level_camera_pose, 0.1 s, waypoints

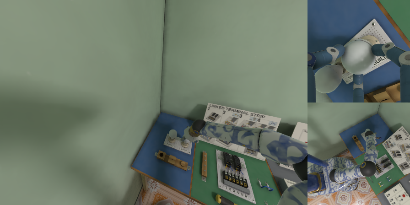R 235 625 433, 3 92 39, -9 39 -91, 49, tips 0 -33 146, 28 14 146, -28 15 145. Base. Camera 724, 0 59 81, 100 0 0
R559656358503592539491539409049t500500500i500500500m500500500 B500500500

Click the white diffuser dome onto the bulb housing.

R559659358503593538491538408034t500517494i479489491m520489492 B500501500
